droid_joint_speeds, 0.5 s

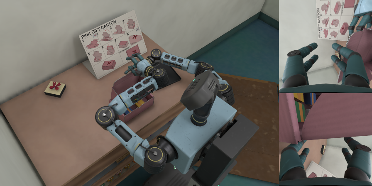R joints 59 38 -60 68 140 -66 -88, 567 -74 912, 2 97 -22, -5 23 97, 92, tips 19 -54 131, 19 54 131, -19 54 131, -19 -54 131. L joints 90 10 -73 112 22 -104 78, 515 -47 1111, 95 -6 -31, -31 2 -95, 36, tips 18 24 130, 19 -28 131, -19 -28 131, -19 24 130. Torso joints 596. Base. Camera -181 576 2072, 43 -43 -79, -69 -73 2

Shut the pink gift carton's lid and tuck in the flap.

[-0.02, 0.01, 0.03, 0.04, -0.04, 0.00, -0.03, 0.18, 0.000, 0.000, 0.000, 0.000, 0.000, 0.000, 0.000, 0.000, 0.000, 0.000, 0.000, 0.000, -0.18, 0.01, -0.23, 0.25, -0.18, -0.16, 0.21, 0.58, 0.001, 0.007, 0.001, 0.000, 0.000, 0.000, 0.000, 0.000, 0.000, 0.000, 0.008, 0.000, 0.003, 0.000, 0.000, 0.000]
